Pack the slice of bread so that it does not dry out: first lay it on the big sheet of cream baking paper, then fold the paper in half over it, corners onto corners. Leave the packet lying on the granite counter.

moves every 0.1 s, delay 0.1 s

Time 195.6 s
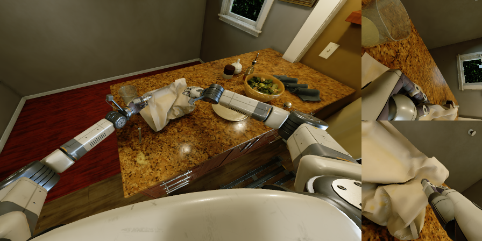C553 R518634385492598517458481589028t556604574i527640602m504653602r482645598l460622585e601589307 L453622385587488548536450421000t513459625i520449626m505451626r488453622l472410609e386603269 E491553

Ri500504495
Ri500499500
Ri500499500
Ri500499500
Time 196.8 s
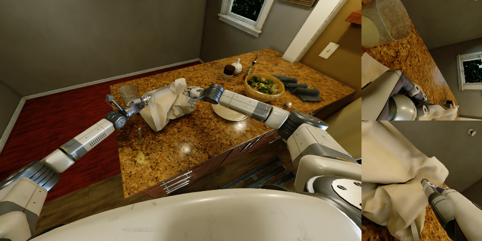C553 R518634385492598517458481589027t556604574i526639602m504653602r482645598l460622585e601589308 L453622385587488548536450421000t513459625i520449626m505451626r488453622l472410609e386603269 E491553

Ri501506493
Ri501506492
Ri500500499
Ri500500499
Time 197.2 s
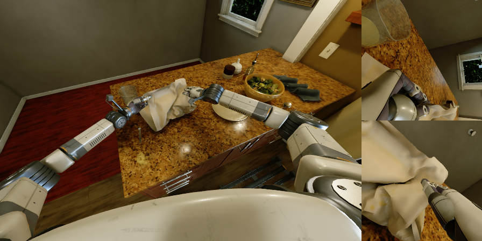C553 R518634385492598517458481589029t556604574i527643598m504653602r482645598l460622585e601589308 L453622385587488548536450421000t513459625i520449626m505451626r488453622l472410609e386603269 E491553

Ri500499500
Ri500503496
Ri500504495
Ri500505494
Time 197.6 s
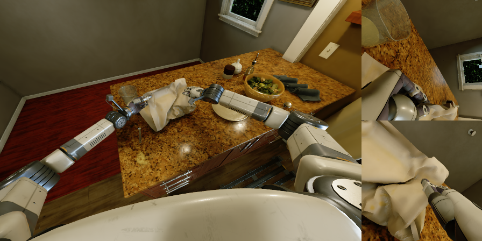C553 R518634385492598517458481589028t556604574i527640602m504653602r482645598l460622585e601589308 L453622385587488548536450421000t513459625i520449626m505451626r488453622l472410609e386603269 E491553

Ri500504495
hold
Ri500499500
hold
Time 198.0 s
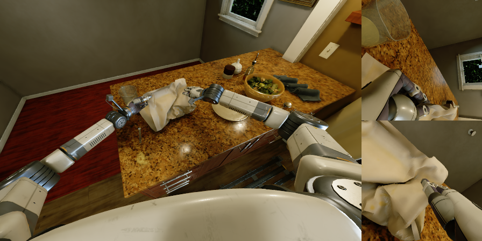C553 R518634385492598517458481589029t556604574i526642600m504653602r482645598l460622585e601589308 L453622385587488548536450421000t513459625i520449626m505451626r488453622l472410609e386603269 E491553

Ri500499500
Ri501504494
Ri501506492
Ri501506491
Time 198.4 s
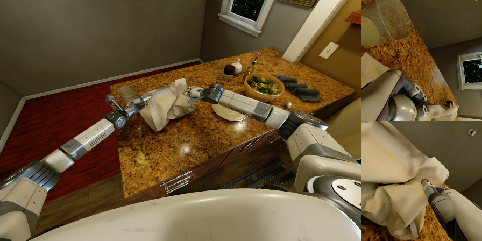C553 R518634385492598517458481589028t556604574i527640602m504653602r482645598l460622585e601589308 L453622385587488548536450421000t513459625i520449626m505451626r488453622l472410609e386603269 E491553

Ri500504495
Ri500499500
Ri500499500
Ri500499500
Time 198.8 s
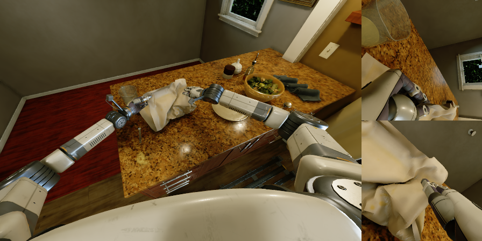C553 R518634385492598517458481589028t556604574i527640601m504653602r482645598l460622585e601589308 L453622385587488548536450421000t513459625i520449626m505451626r488453622l472410609e386603269 E491553

Ri500504495
Ri500505494
Ri500505493
Ri500503495
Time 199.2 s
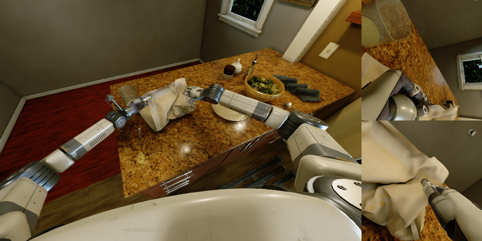C553 R518634385492598517458481589028t556604574i527641600m504653602r482645598l460622585e601589308 L453622385587488548536450421000t513459625i520449626m505451626r488453622l472410609e386603269 E491553

Ri500499500
hold
Ri500503496
hold
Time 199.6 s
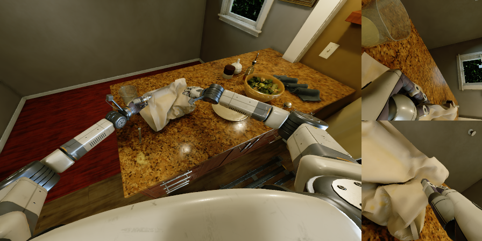C553 R518634385492598517458481589027t556604574i526639603m504653602r482645598l460622585e601589308 L453622385587488548536450421000t513459625i520449626m505451626r488453622l472410609e386603269 E491553

R502497496i500506493
R506492489i500504495
R509488482i500499500e516492491
R511487479501500501500i500499500e518490489
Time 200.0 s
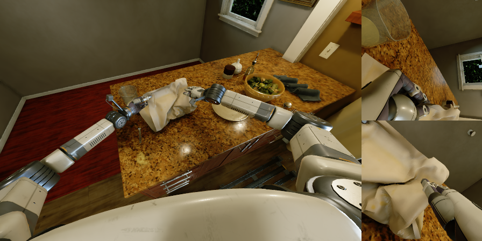C553 R520631380492598518459481589028t556604574i526641600m504653602r482645598l460622585e605587305 L453622385587488548536450421000t513459625i520449626m505451626r488453622l472410609e386603269 E491553

R512487479i500499500
R513488478501500500500i501504494
R514487476501500500500
R517488473501500501500
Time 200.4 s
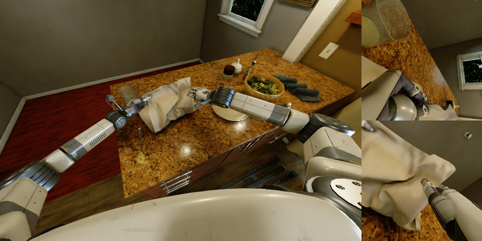C553 R526626371491598520459478588028t556604574i526640601m504653602r482645598l460622585e613584299 L453622385587488548536450421000t513459625i520449626m505451626r488453622l472410609e386603269 E491553

R519488471501500501500
R521488470502500501500
R524489471502500501500
R526490471502500501500i500499500
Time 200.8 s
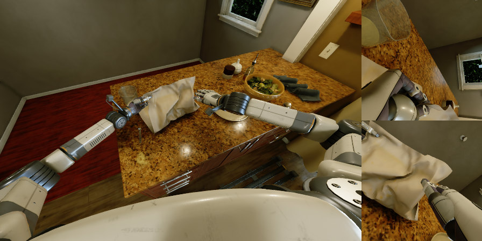C553 R534621359490597523459475588028t556604574i527641601m504653602r482645598l460622585e624577288 L453622385587488548536450421000t513459625i520449626m505451626r488453622l472410609e386603269 E491553

R524491473502500501500i500503496
R521493477
R514495485
R506498494500500500500
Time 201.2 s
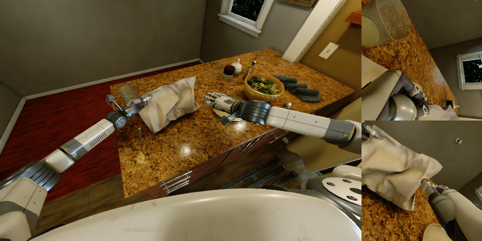C553 R543618349489596525460473587028t556604574i526641601m504653602r482645598l460622585e631568277 L453622385587488548536450421000t513459625i520449626m505451626r488453622l472410609e386603269 E491553

hold
hold
Ri500499500
Ri500503496
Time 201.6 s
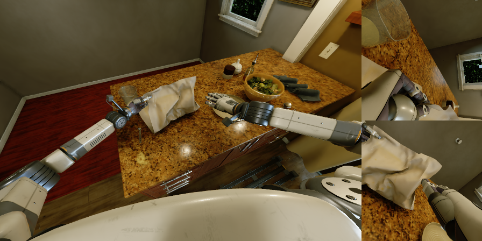C553 R543618349489596525460473587028t556604574i526640601m504653602r482645598l460622585e632568276 L453622385587488548536450421000t513459625i520449626m505451626r488453622l472410609e386603269 E491553

hold
hold
hold
Ri500499500
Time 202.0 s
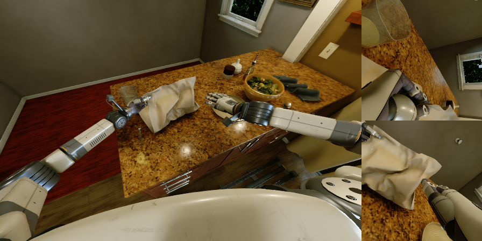C553 R543618349489596525460473587028t556604574i526641600m504653602r482645598l460622585e632568276 L453622385587488548536450421000t513459625i520449626m505451626r488453622l472410609e386603269 E491553

Ri501503496 L498500499 B501498500
L497500499 B501497500
L497500499 B501496500
L496500498 B501495500
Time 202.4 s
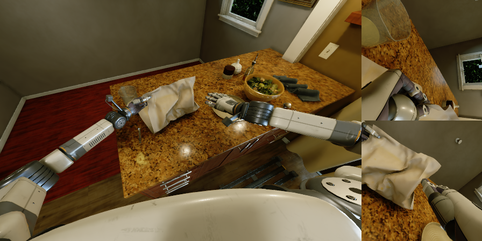C553 R543618349489596525460473587028t556604574i527641601m504653602r482645598l460622585e632568276 L452622384587488548536450421000t513459625i520449626m505451626r488453622l472410609e385602269 E491553

L494500497 B501494500
Ri500499500 L493499497 B502493500
Ri500503496 L493500497 B502492500
L491501497 B502491500
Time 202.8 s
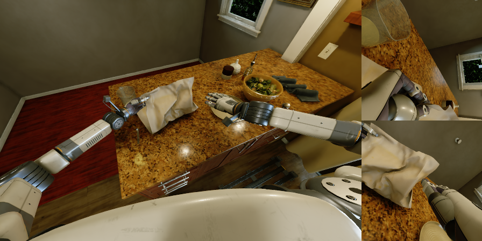C553 R543618349489596525460473587027t556604574i526639602m504653602r482645598l460622585e632568276 L449622383587488548536450421000t513459625i520449626m505451626r488453622l472410609e383600268 E491553

L491500496 B503490500
L490499495 B503489500
Ri500499500 L489500495 B503489500
Ri500503496 L488500495 B503488500
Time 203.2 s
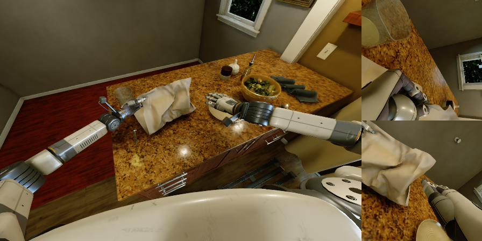C553 R543618349489596525460473587028t556604574i526640601m504653602r482645598l460622585e632568276 L445622381587488548536450421000t513459625i520449626m505451626r488453622l472410609e379596266 E491553

L487500495 B503487500
L487500494 B504486500
Ri501503496 L487500494 B504486500
Ri500499500 L487500494 B504485500
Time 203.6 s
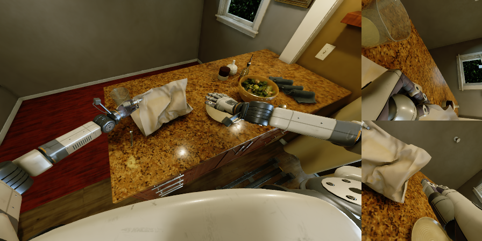C553 R543618349489596525460473587028t556604574i526641600m504653602r482645598l460622585e632568276 L439622379587488548536450421000t513459625i520449626m505451626r488453622l472410609e376591265 E491553

Ri501503496 L485500494 B504485500
L484500493 B504484500
L484500493 B504484500
Ri500503496 L485500493 B504484500
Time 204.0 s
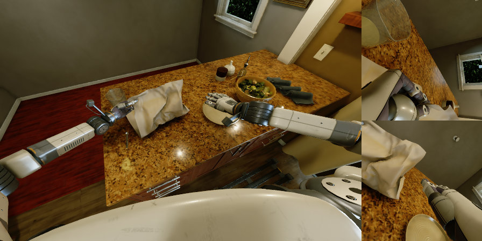C553 R543618349489596525460473587028t556604574i527641600m504653602r482645598l460622585e632568276 L432622376587488548536450421000t513459625i520449626m505451626r488453622l472410609e372586263 E491553

Ri500499500 L485500494 B504483500
Ri500503496 L484500493 B504483500
L484500493 B505483501
L484500493 B505484500
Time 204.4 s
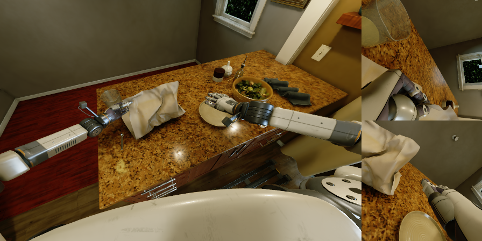C553 R543618349489596525460473587028t556604574i526640601m504653602r482645598l460622585e632568276 L426622373587488548536450421000t513459625i520449626m505451626r488453622l472410609e369582261 E491553

L484500494 B504484500
Ri500499500 L484500493 B503484500
Ri500503497 L485500493 B504484500
L486499493 B505485500
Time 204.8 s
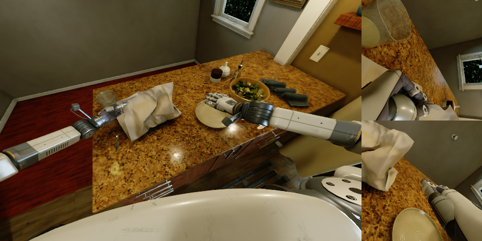C553 R543618349489596525460473587027t556604574i526639602m504653602r482645598l460622585e632568276 L419622370587488548536450421000t513459625i520449626m505451626r488453622l472410609e367578259 E491553

L485501494 B504485500
Ri500500499 L485501495 B503485500
Ri500500499 L486500494 B503486500
Ri500500499 L488499493 B504487500
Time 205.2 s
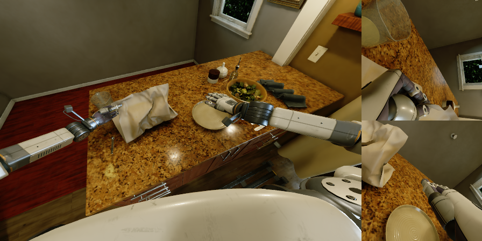C553 R543618349489596525460473587028t556604574i526640601m504653602r482645598l460622585e632568276 L413622367587488548536450421000t513459625i520449626m505451626r488453622l472410609e365576256 E491553

Ri501503496 L488500494 B504487500
L488501496 B503488500
L489500496 B502489500
L490500496 B502490500
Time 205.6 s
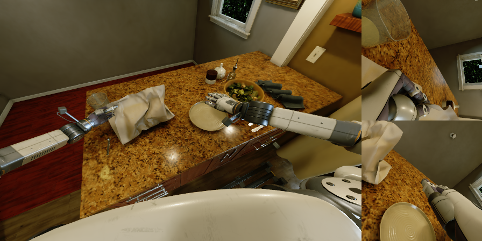C553 R543618349489596525460473587028t556604574i527640601m504653602r482645598l460622585e632568276 L408622365587488548536450421000t513459625i520449626m505451626r488453622l472410609e364574254 E491553

Ri500503496 L491499495 B503491500
L492500496 B503491500
L492501498 B502492500
L494501498 B501494500
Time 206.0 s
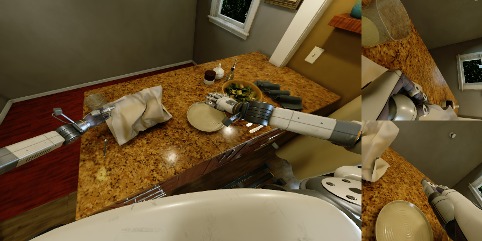C553 R543618349489596525460473587028t556604574i526640601m504653602r482645598l460622585e632568276 L405622364587488548536450421000t513459625i520449626m505451626r488453622l472410609e363573253 E491553

L495500497 B501495500
L495499497 B501496500
L496499499 B501497500
L498500500 B501498500
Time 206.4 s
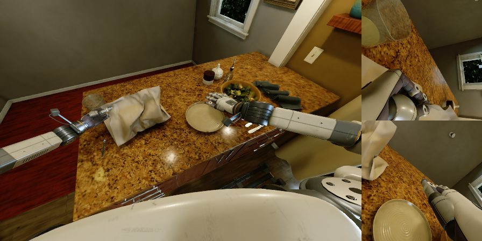C553 R543618349489596525460473587028t556604574i526640601m504653602r482645598l460622585e632568276 L403622363587488548536450421000t513459625i520449626m505451626r488453622l472410609e363572253 E491553

hold
L502500501 B500500501
L505500503500501500500 B500500504
L507500505 B500500507
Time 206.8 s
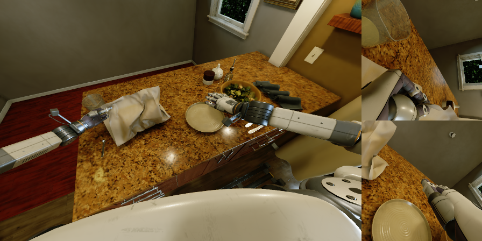C553 R543618349489596525460473587028t556604574i526640601m504653602r482645598l460622585e632568276 L403622364587488547536450421000t513459625i520449626m505451626r488453622l472410609e363572253 E491553

L510500507500502500500 B500500510
L513500509500503500500 B500500512
L515500511500503500500 B500500515
L517501512499503500500 B500500517
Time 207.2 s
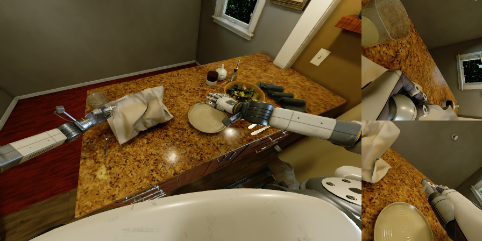C553 R543618349489596525460473587028t556604574i526640601m504653602r482645598l460622585e632568276 L409622367589488544533450420000t513459625i520449626m505451626r488453622l472410609e365573257 E491553

L520500512500504500500 B500500519
L522499513500505500500 B500500521
L523500514500505500500 B500500522
L523500514500504500500 B500500522
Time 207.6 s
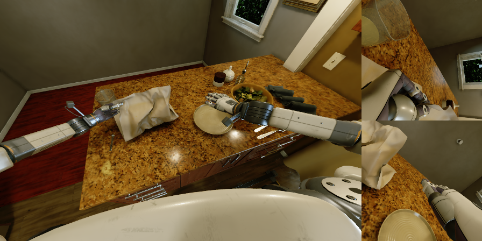C553 R543618349489596525460473587028t556604574i526640601m504653602r482645598l460622585e632568276 L418622372592488538527450418000t513459625i520449626m505451626r488453622l472410609e368574265 E491553

L525501514500504500500 B500500523
L525500513500504500500 B500500523
L524500512500505500500 B500500522
L523500511500504500500 B500500521
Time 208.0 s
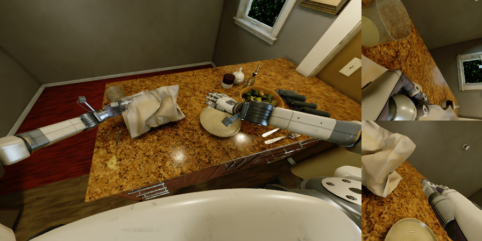C553 R543618349489596525460473587028t556604574i526640601m504653602r482645598l460622585e632568276 L428622378594488532522450416000t513459625i520449626m505451626r488453622l472410609e373575273 E491553

L523500510500504500500 B500500520
L520500509500504500500 B500500518
L518500508500503500500 B500500516
L515500507500502500500 B500500514
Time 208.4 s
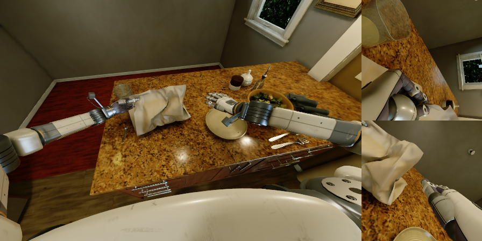C553 R543618349489596525460473587028t556604574i526640601m504653602r482645598l460622585e632568276 L437622381596488527517450415000t513459625i520449626m505451626r488453622l472410609e377576279 E491553

L513500505500502500500 B500500512
L509500504500502500500 B500500509
L506500502 B500500505
L503500501
